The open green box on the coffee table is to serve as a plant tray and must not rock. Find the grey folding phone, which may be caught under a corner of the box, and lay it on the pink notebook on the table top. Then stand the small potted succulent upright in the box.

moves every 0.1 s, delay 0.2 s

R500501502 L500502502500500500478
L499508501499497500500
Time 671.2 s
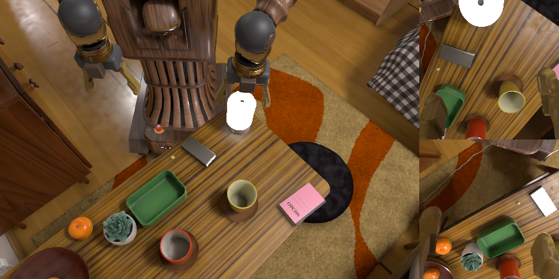C563 R441653364500600501600500493100e420570431 L519656357499600501600501491100e568584420

L492520502499493499500
R502500500 L482535504498486499500
L474548504496479498500
L469556504495473498500e433493466
L466561505494468497500e422496464
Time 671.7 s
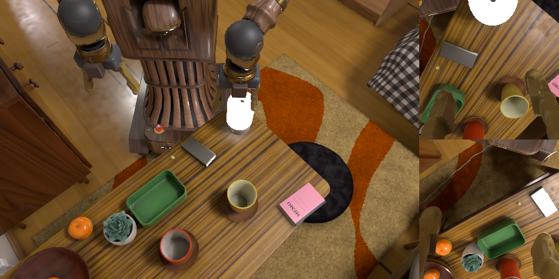C563 R441653364500600500600500493100e420570431 L513666358500600499600500505078e562582416

L465562505493465497500
L465563505493464497500
L465563505493465497500
L465563505493467498500
L466559505494472498500
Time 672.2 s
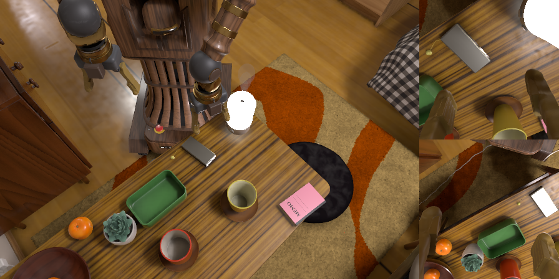C563 R441653364500600500600500493100e420570431 L498691359508599492585498552078e531581405

L470552504495478499500
L479538504497486499500e447532487
L489521502498493500500
hold
hold
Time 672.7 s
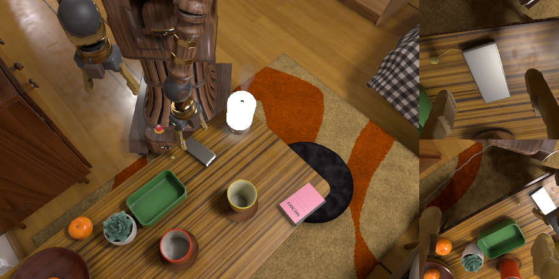C563 R441653364500600500600500493100e420570431 L486711361513599489566499575078e505591400

hold
hold
hold
hold
L503502501
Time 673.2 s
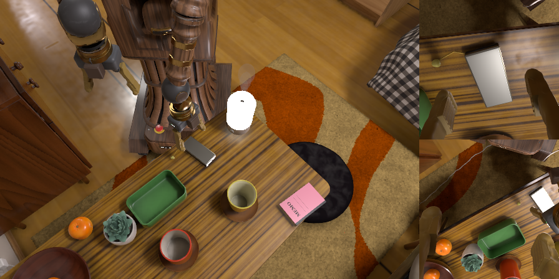C563 R441653364500600500600500493100e420570431 L485711361513599489565500576078e504591400

L504502501
hold
hold
hold
L507510496
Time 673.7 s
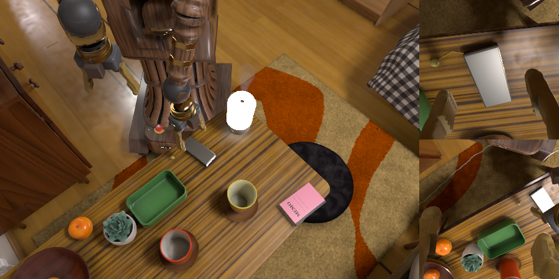C563 R441653364500600500600500493100e420570431 L486711361513599489565500576078e505591400

L511518492499499500500
L515528489
L514533489
L511533492
L507529495
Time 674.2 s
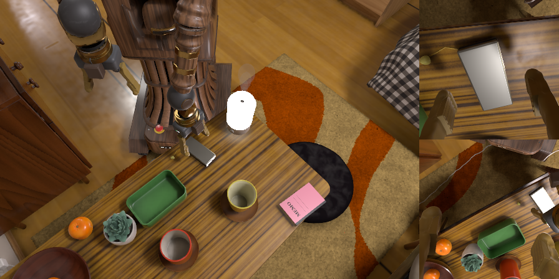C563 R441653364500600500600500493100e420570431 L490719358513599489565500576078e504597395

L504519498
L503510500
hold
hold
hold
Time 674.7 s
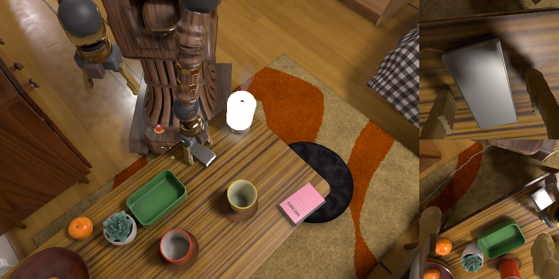C563 R441653364500600500600500493100e420570431 L491726356513599489565500576078e502603392

hold
hold
L501501501
hold
hold
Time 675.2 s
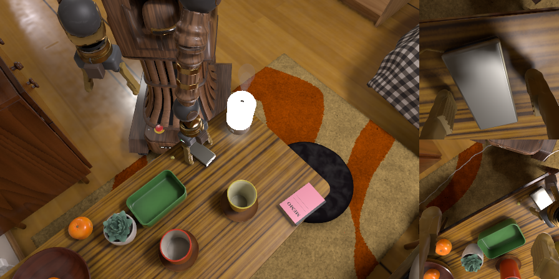C563 R441653364500600500600500493100e420570431 L491726356513598489565500576078e502603392

L501502501500500500466
hold
hold
hold
hold
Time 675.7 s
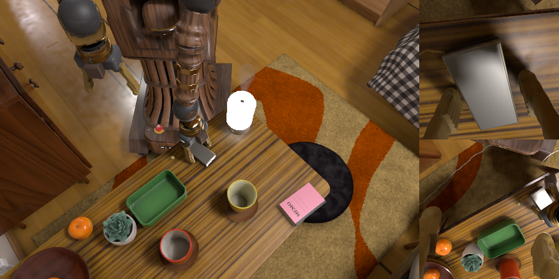C563 R441653364500600500600500493100e420570431 L491726356513599489565500576050e502603392

hold
L501501501500500500494
hold
hold
hold
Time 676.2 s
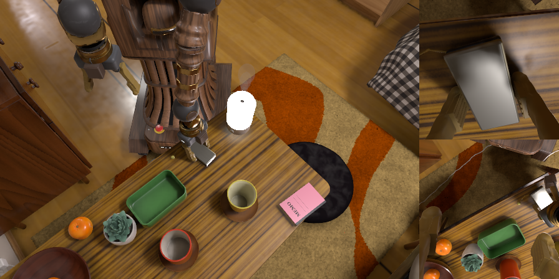C563 R441653364500600501600500493100e420570431 L491726356513599489564500576049e502603392

hold
hold
L502485501
L502468500
L505448499499503500500e518468515
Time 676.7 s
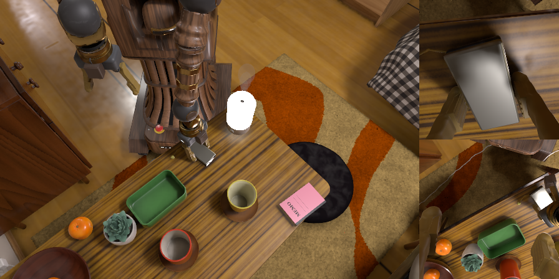C563 R441653364500600501600500493100e420570431 L491725356513599489564500576049e502603392

L509438497500506500500e528465517
L520437490500514499500e541468515
L533443483500523499500
L547458475500531499500
L557473469500535500500
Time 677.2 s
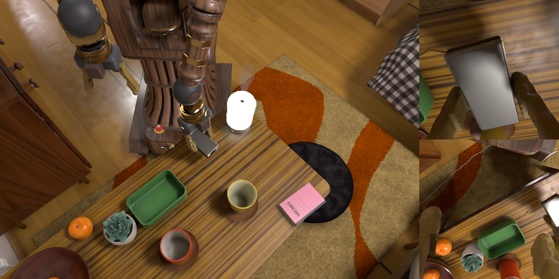C563 R441653364500600501600500493100e420570431 L496701354512598487575500566049e519586400

L562486465500538500500
L564495464499541500500
L564499465499542499500e561535491
L563501466499543499500e555539492
L563500466499543499500e546542493
